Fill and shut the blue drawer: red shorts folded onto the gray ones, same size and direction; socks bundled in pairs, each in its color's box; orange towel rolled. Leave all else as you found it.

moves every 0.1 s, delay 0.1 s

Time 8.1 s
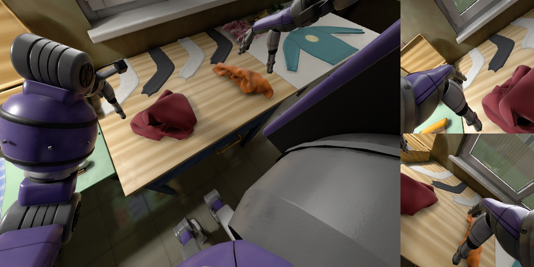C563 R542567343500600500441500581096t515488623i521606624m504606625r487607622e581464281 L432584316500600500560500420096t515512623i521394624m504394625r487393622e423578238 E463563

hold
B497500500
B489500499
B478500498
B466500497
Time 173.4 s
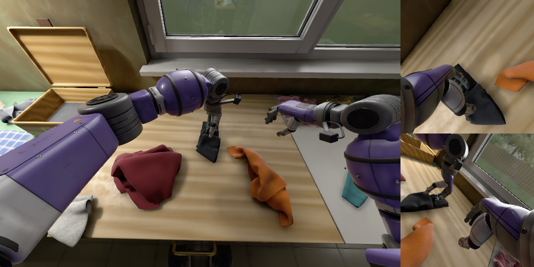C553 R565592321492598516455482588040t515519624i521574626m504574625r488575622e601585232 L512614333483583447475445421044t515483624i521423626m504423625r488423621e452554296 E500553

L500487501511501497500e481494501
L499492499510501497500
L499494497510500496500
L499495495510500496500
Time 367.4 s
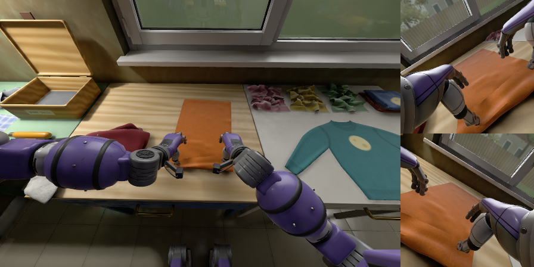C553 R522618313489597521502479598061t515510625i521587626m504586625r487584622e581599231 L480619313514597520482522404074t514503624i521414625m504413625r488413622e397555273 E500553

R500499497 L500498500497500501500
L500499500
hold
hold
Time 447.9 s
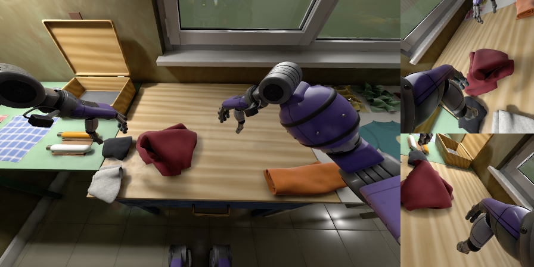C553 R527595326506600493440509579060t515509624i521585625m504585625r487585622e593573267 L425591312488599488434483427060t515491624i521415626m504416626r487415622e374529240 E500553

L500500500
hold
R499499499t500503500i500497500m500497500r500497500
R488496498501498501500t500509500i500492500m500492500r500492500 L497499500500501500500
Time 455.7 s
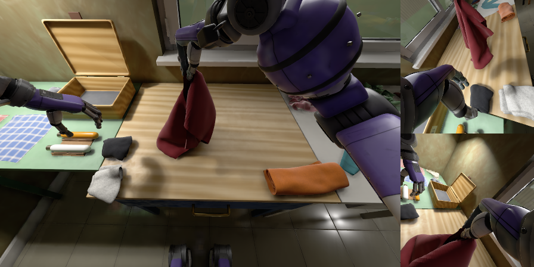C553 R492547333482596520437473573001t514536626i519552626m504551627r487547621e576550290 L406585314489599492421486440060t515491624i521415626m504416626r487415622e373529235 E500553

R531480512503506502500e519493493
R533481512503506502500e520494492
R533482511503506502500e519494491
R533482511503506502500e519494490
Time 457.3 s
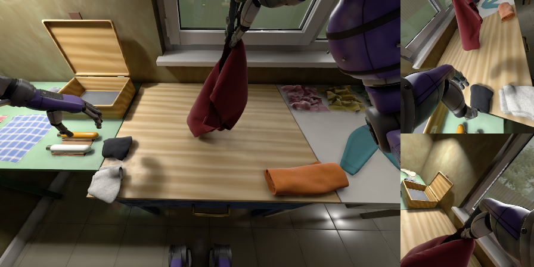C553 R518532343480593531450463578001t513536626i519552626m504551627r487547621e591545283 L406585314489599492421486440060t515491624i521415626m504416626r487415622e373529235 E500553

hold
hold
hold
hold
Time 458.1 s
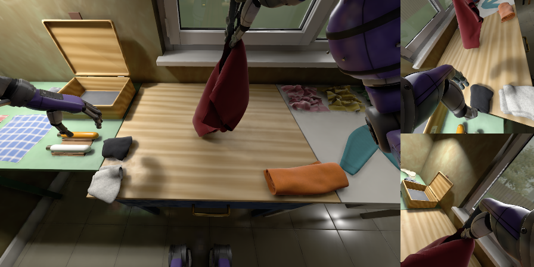C553 R518532343480593531450463578001t513536626i519552626m504551627r487547621e591545283 L406585314489599492421486440060t515491624i521415626m504416626r487415622e373529235 E500553

hold
hold
hold
hold
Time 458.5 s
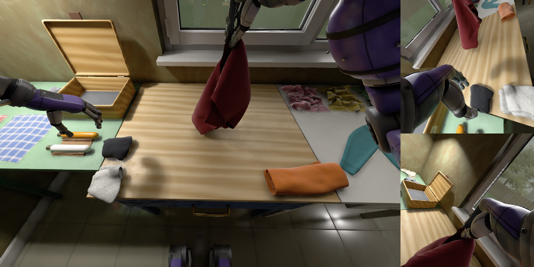C553 R518532343480593531450463578001t513536626i519552626m504551627r487547621e591545283 L406585314489599492421486440060t515491624i521415626m504416626r487415622e373529235 E500553

hold
hold
hold
hold
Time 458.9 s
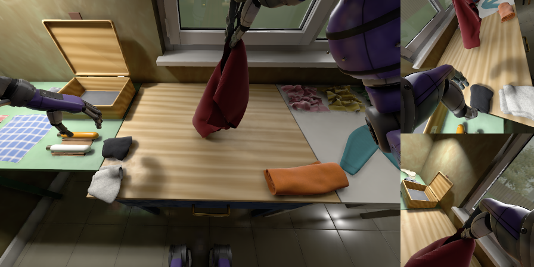C553 R518532343480593531450463578001t513536626i519552626m504551627r487547621e591545283 L406585314489599492421486440060t515491624i521415626m504416626r487415622e373529235 E500553

hold
hold
hold
hold
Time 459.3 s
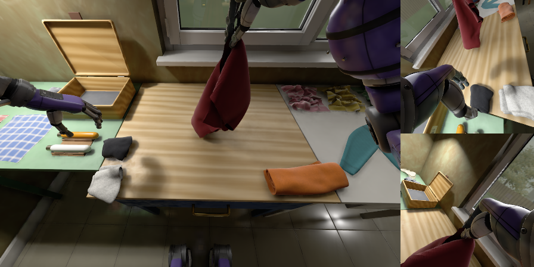C553 R518532343480593531450463578001t513536626i519552626m504551627r487547621e591545283 L406585314489599492421486440060t515491624i521415626m504416626r487415622e373529235 E500553

hold
hold
hold
hold
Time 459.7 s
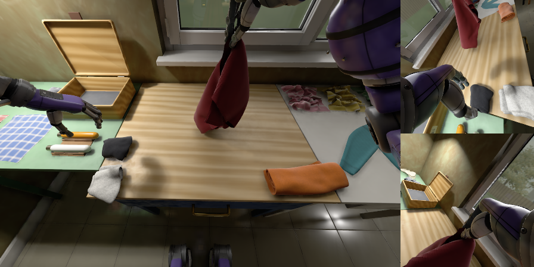C553 R518532343480593531450463578001t513536626i519552626m504551627r487547621e591545283 L406585314489599492421486440060t515491624i521415626m504416626r487415622e373529235 E500553

hold
hold
hold
hold
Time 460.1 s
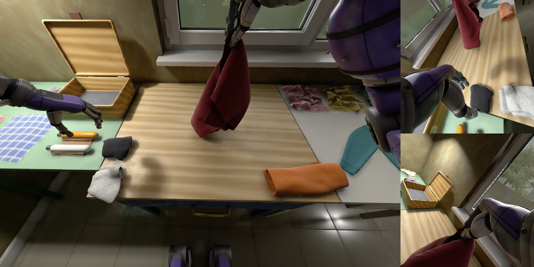C553 R518532343480593531450463578001t513536626i519552626m504551627r487547621e591545283 L406585314489599492421486440060t515491624i521415626m504416626r487415622e373529235 E500553

hold
hold
hold
hold
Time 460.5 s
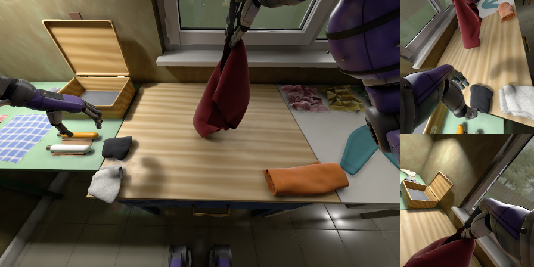C553 R518532343480593531450463578001t513536626i519552626m504551627r487547621e591545283 L406585314489599492421486440060t515491624i521415626m504416626r487415622e373529235 E500553

hold
hold
hold
hold
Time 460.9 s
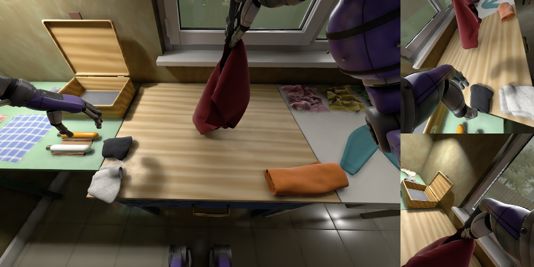C553 R518532343480593531450463578001t513536626i519552626m504551627r487547621e591545283 L406585314489599492421486440060t515491624i521415626m504416626r487415622e373529235 E500553

hold
hold
hold
hold
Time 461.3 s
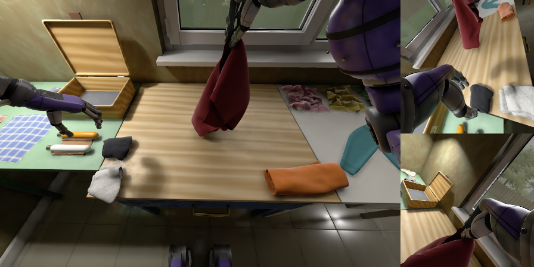C553 R518532343480593531450463578001t513536626i519552626m504551627r487547621e591545283 L406585314489599492421486440060t515491624i521415626m504416626r487415622e373529235 E500553

hold
hold
hold
hold
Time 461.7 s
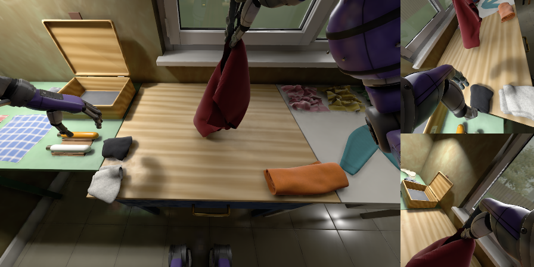C553 R518532343480593531450463578001t513536626i519552626m504551627r487547621e591545283 L406585314489599492421486440060t515491624i521415626m504416626r487415622e373529235 E500553

hold
hold
hold
hold
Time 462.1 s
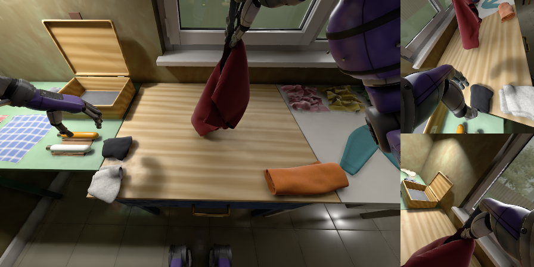C553 R518532343480593531450463578001t513536626i519552626m504551627r487547621e591545283 L406585314489599492421486440060t515491624i521415626m504416626r487415622e373529235 E500553

hold
hold
hold
hold
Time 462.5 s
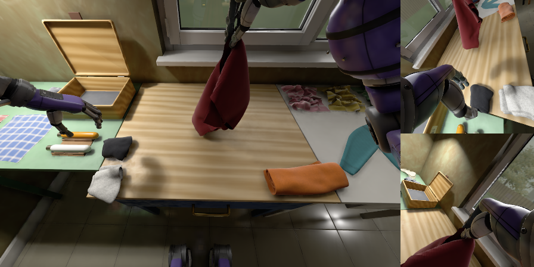C553 R518532343480593531450463578001t513536626i519552626m504551627r487547621e591545283 L406585314489599492421486440060t515491624i521415626m504416626r487415622e373529235 E500553

hold
hold
hold
hold
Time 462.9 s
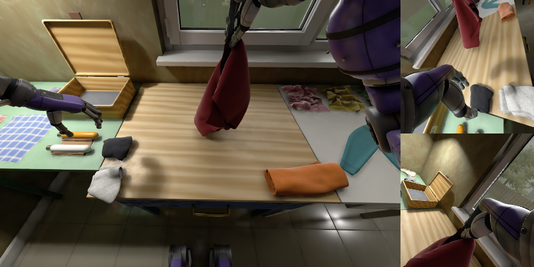C553 R518532343480593531450463578001t513536626i519552626m504551627r487547621e591545283 L406585314489599492421486440060t515491624i521415626m504416626r487415622e373529235 E500553

hold
hold
hold
hold
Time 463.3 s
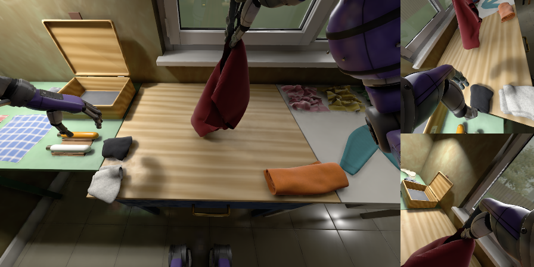C553 R518532343480593531450463578001t513536626i519552626m504551627r487547621e591545283 L406585314489599492421486440060t515491624i521415626m504416626r487415622e373529235 E500553

hold
hold
hold
hold
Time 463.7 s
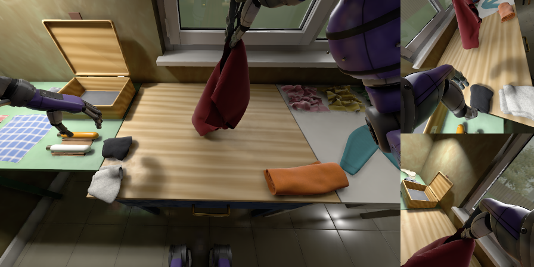C553 R518532343480593531450463578001t513536626i519552626m504551627r487547621e591545283 L406585314489599492421486440060t515491624i521415626m504416626r487415622e373529235 E500553

hold
hold
hold
hold
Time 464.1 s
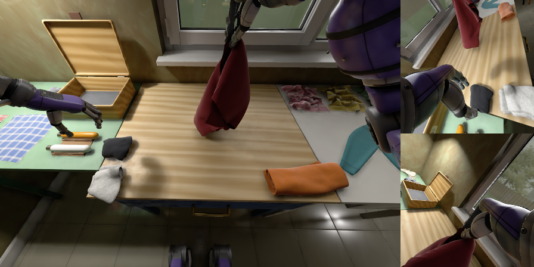C553 R518532343480593531450463578001t513536626i519552626m504551627r487547621e591545283 L406585314489599492421486440060t515491624i521415626m504416626r487415622e373529235 E500553

hold
hold
hold
hold
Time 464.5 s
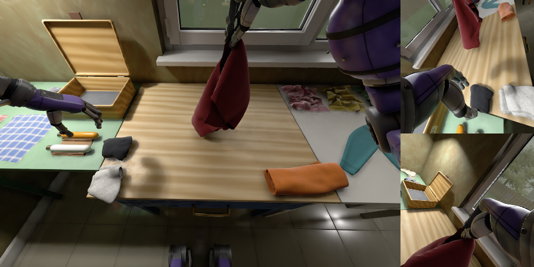C553 R518532343480593531450463578001t513536626i519552626m504551627r487547621e591545283 L406585314489599492421486440060t515491624i521415626m504416626r487415622e373529235 E500553

hold
hold
hold
hold
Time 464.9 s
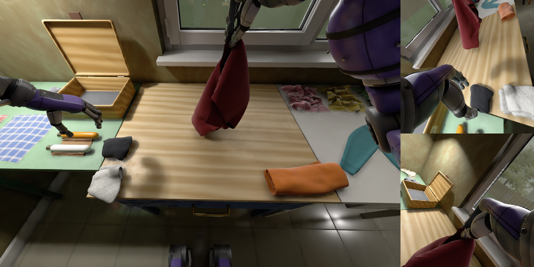C553 R518532343480593531450463578001t513536626i519552626m504551627r487547621e591545283 L406585314489599492421486440060t515491624i521415626m504416626r487415622e373529235 E500553

hold
hold
hold
hold
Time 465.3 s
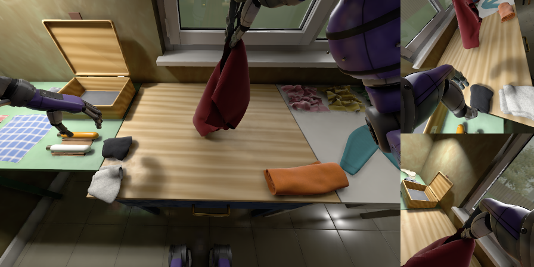C553 R518532343480593531450463578001t513536626i519552626m504551627r487547621e591545283 L406585314489599492421486440060t515491624i521415626m504416626r487415622e373529235 E500553

hold
hold
R502502501 L509500500500499500500
R504505502500501500500 L519501501500498499500
R507507504 L527501503501497499500
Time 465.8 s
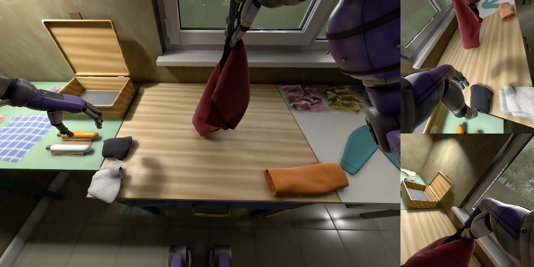C553 R519533344480593531450463578001t513536626i519552626m504551627r487547621e591546283 L407585314489599492422486439060t515491624i521415626m504416626r487415622e373529235 E500553

R509509505500501500500 L532502504501496499500
R511510506 L534503504501496499500e502496513
R512512507500502500500 L534503505501496499500e503495515
R513512507 L535503505501496499500e504496517
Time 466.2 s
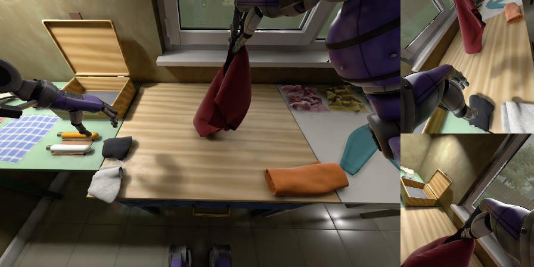C553 R522537346480593531452463579001t513536626i519552626m504551627r487547621e594548281 L420586316491599492425488435060t515491624i521415626m504416626r487415622e374529239 E500553

R515513507 L534504505501495499500e506497519
R516512508501501500500 L533504505502495499500
R517515508500502500500 L533506505502495498500
R518516509500502500500 L532507506502495498500
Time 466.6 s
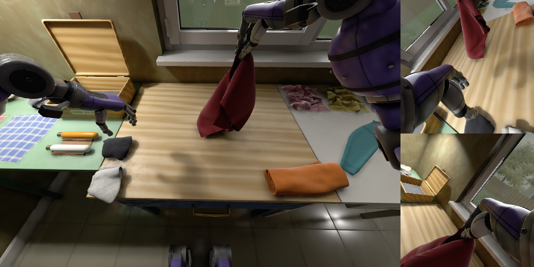C553 R529543349481593532453463580001t513536626i519552626m504551627r487547621e597551277 L435587318492599493430490430060t515491624i521415626m504416626r487415622e376527247 E500553

R520516510 L532507507502495498500
R522517511500501500500 L531508507502495498500
R524518511500502500500 L532510507502494498500
R526518512 L531511507502494498500e513501524
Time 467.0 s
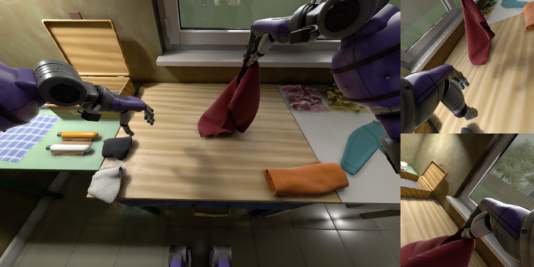C553 R538550354481593532455463581001t513536626i519552626m504551627r487547621e600554272 L450591321496600495435493424060t515491624i521415626m504416626r487415622e381527257 E500553

R527520512500501500500 L531512507503494498500e514502524
R529521513500502500500 L531513508503494499500
R529520513 L530513508502495499500
R525517511501501499500 L523511508502496498500
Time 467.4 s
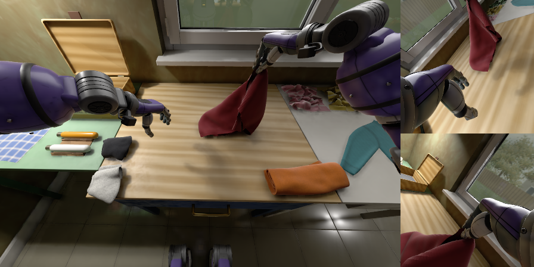C553 R549559359482593533457463582001t513536626i519552626m504551627r487547621e604557267 L464596324498600498442498418060t515491624i521415626m504416626r487415622e388528268 E500553

R518513508 L517509505501497498500
R509507504500501500500 L509504502501498499500
hold
L499500500
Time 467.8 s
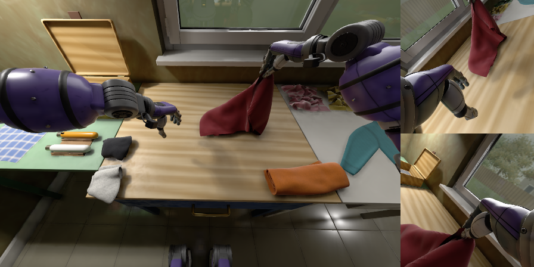C553 R558564362483593533457463582001t513536626i519552626m504551627r487547621e605558265 L472599327500600500446500416060t515491624i521415626m504416626r487415622e392531274 E500553

hold
hold
L500500500
hold
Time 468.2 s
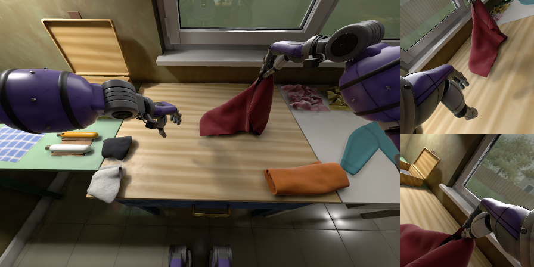C553 R558564362483593533458463583001t513536626i519552626m504551627r487547621e605558265 L471599327500600500446500416060t515491624i521415626m504416626r487415622e392531274 E500553

hold
hold
R505507503
R510516505499500499500
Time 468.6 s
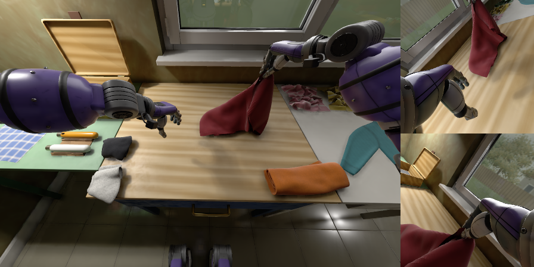C553 R558564362483593533458463583001t513536626i519552626m504551627r487547621e605558265 L471599327500600500446500416060t515491624i521415626m504416626r487415622e392531274 E500553

R514524507498500499500
R516528508498500499500e499503497
R517531508498500499500e499504498
R517532508498500499500e497506499
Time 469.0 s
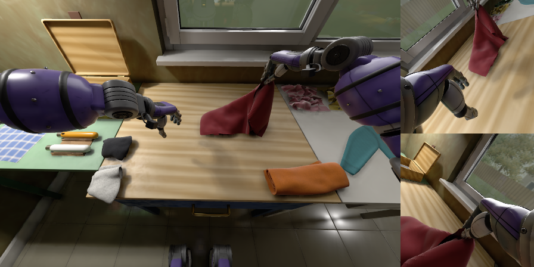C553 R563574365484594531457465583001t513536626i519552626m504551627r487547621e605560264 L471600327500600500446500416060t515491624i521415626m504416626r487415622e392531274 E500553

R516534508498500499500
R515532508498500498500
R515534507497500498500
R514534507498500498500
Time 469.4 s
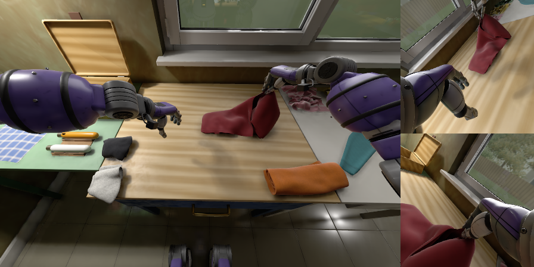C553 R570589369485595528456469584001t513536626i519552626m504551627r487547621e603563264 L471600327500600500446500416060t515491624i521415626m504416626r487415622e392532274 E500553

R514533507498501498500
R513532506497501499500
R510526505498500499500
R507519504499500499500
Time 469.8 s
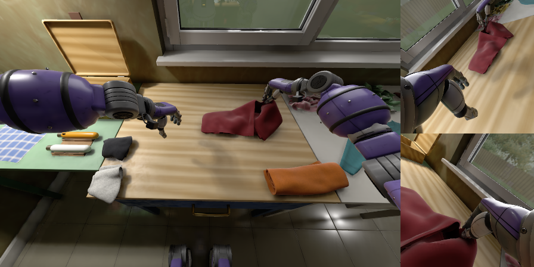C553 R577603371487596524456473586001t513536626i519552626m504551627r487547621e598566267 L471600327500600500446500416060t515491624i521415626m504416626r487415622e393532274 E500553

R503510502
hold
hold
hold
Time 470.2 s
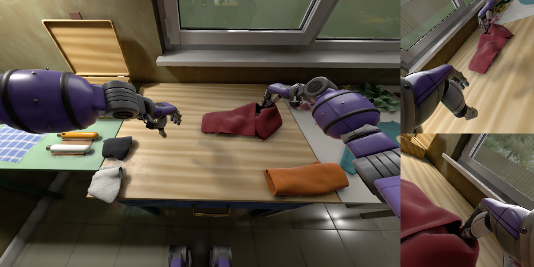C553 R578609372488597523456474586001t513536626i519552626m504551627r487547621e596567268 L471600327500600500446500416060t515491624i521415626m504416626r487415622e393532274 E500553

R501499500t504528490m500490495r500501501
R500498500t503516495i502500500m500500498r499509502
R500497500t502493498i502514501m500516499r498522502
R500497500t502482498i501524500m501525498r500528500
Rt501474499i500525498m501520499r501518499
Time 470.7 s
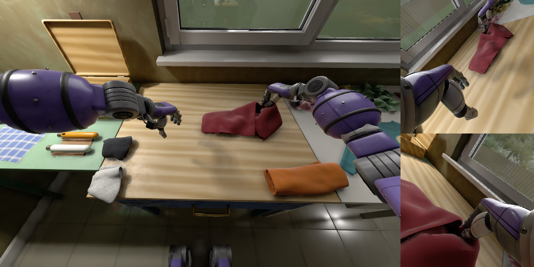C553 R578608372488597523456474586004t514537625i521556627m503556626r486557623e596567268 L471600327500600500446500416060t515491624i521415626m504416626r487415622e393532274 E500553

Rt500483499i500516498m501514499r502508498
Rt500493500i500506499m500506500r501506499
Rt500499500
hold
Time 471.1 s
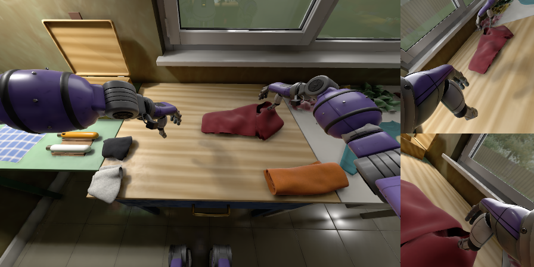C553 R578608372488597523456474586050t515514624i521580625m504579625r487576622e597567268 L471600327500600500446500416060t515491624i521415626m504416626r487415622e393532274 E500553

R499490499499501499500 L492498499500501500500
R497475498498504499500 L480496497500504500500
R494467496497507499500 L471494495500506500500
R490469494496509499500 L467494495500506500500
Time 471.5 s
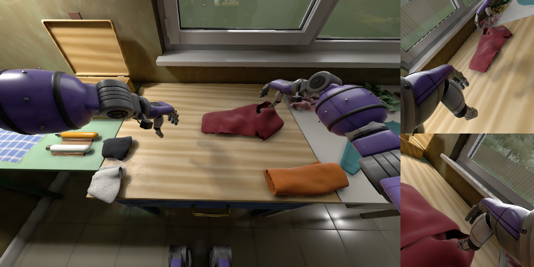C553 R578602372489597522458476587051t515514624i521580625m504580625r487580622e598565268 L467599326500600500444500417060t515491624i521415626m504416626r487415622e389531271 E500553

R483477492496513499500 L469494496500505500500
R476489490497517499500 L474495497
R468495489497518500500 L479496497499501500500
R462497488497519500500 L481497497499501500500
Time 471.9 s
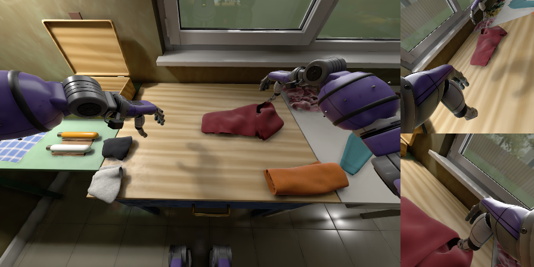C553 R571593368495598519475481595051t515514624i521580625m504580625r488580622e601563266 L454596325500600501438501421060t515491624i521415626m504416626r487415622e382529260 E500553

R458497487498519500500 L483497498500501500500
R457497487498519500500e479509514 L486497499e495496490
R458499488498519500500 L488498499500501500500
R460499489498519500500 L490499499
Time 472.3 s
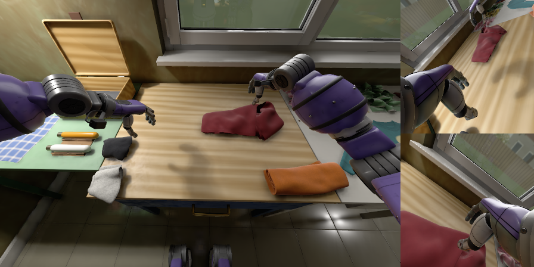C553 R554591363500599516503484599051t515514624i521580625m504580625r488580622e594567270 L447595324501600500437501422060t515491624i521415626m504416626r487415622e379529255 E500553

R463501490497519500500 L491500499500501501500
R465501490498520500500 L493500500500502501500
R467504491498519500500 L494500500
R467507491498519501500 L494500500500501500500
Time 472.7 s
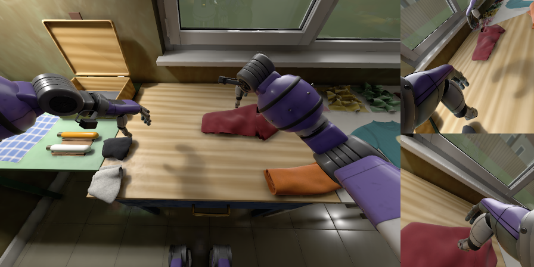C553 R538591358504599513532487594051t515514624i521580625m504580625r488580622e580571278 L443595323500600500435500424060t515491624i521415626m504416626r487415622e378528252 E500553

R468510491498519501500 L494500500500501500500
R469511492498518501500e462502511 L495500499
R470513492498519501500 L496500499500501500500
R472514493498519500500 L497500500500502500500
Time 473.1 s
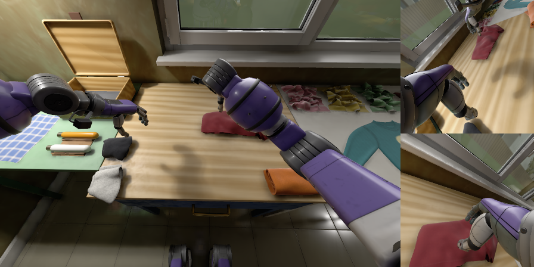C553 R524595354505599509558490581051t515514624i521580625m504580625r488580622e562574284 L441595323500600500435500424060t515491624i521415626m504416626r487415622e378529250 E500553

R474516493498518500500 L497500500
R476517494499517501500e469494505 L497501500500501500500
R479521494499518501500e481481512 L499500500500501500500
R484526496499518501500e479483510 L500500500
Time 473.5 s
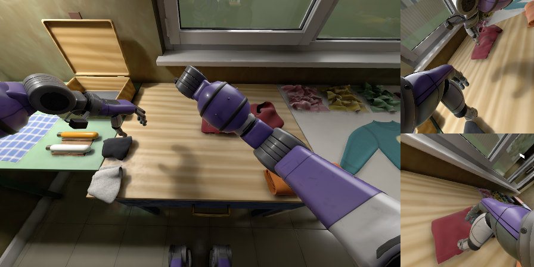C553 R512602351506600505578493562051t515514624i521580625m504580625r488580622e546573286 L439595323500600500433500426060t515491624i521415626m504416626r487415622e377529250 E500553

R488529497499517501500e476492502
R489528497499513501500e477496500
R493521498500509500500e485497500
hold
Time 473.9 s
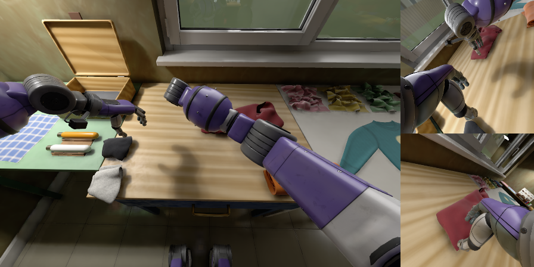C553 R506614349506600502591494541051t515514624i521580625m504580625r488580622e537568288 L439595323500600500432500426060t515491624i521415626m504416626r487415622e377529250 E500553

R500501500
hold
hold
R500507502
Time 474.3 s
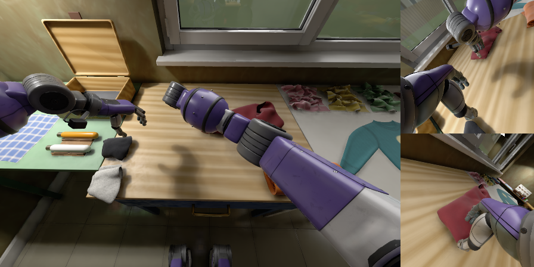C553 R505616349506600502592494538051t515514624i521580625m504580625r488580622e535568288 L439595323500600500432500426060t515491624i521415626m504416626r487415622e377529249 E500553

R500513503e498497501
R500515502501500499500e498494502
R501514503e497495502
R501515502500500499500e495496501
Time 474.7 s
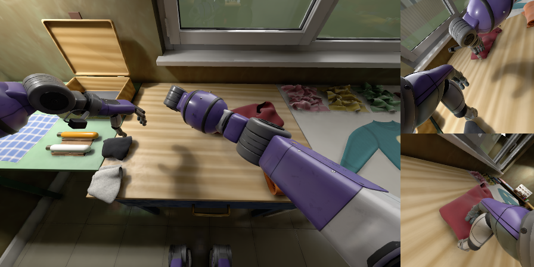C553 R506621350507600503592493538051t515514624i521580625m504580625r488580622e534567289 L439595323500600500432500426060t515491624i521415626m504416626r487415622e377529249 E500553

R501514502500500499500e495497501
R500508502e497498500
hold
hold
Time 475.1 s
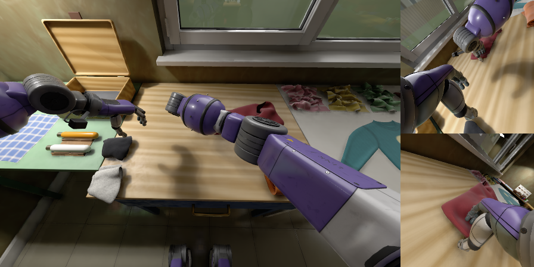C553 R506626351508600503592491538051t515514624i521580625m504580625r488580622e532565289 L439595323500600500432500426060t515491624i521415626m504416626r487415622e377529250 E500553

hold
Rt500506500i500495500m500495500r500495500
hold
Ri500495500m500495500r500495500
Rt500504500i500495500m500495500r500495500
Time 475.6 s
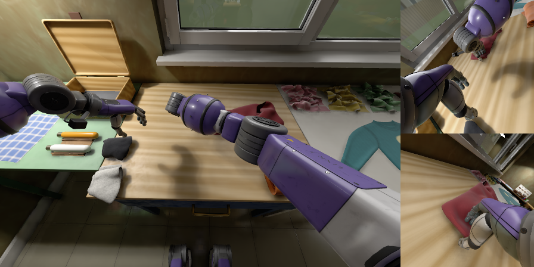C553 R506626351508600503592492538042t515519624i521576625m504575625r488575622e532565289 L439595323500600500432500426060t515491624i521415626m504416626r487415622e377529250 E500553

Rt500504500m500495500r500495500
Rt500504500i500495500m500495500r500495500
Rt500504500i500495500m500495500r500495500
Rt500504500i500495500m500495500r500495500
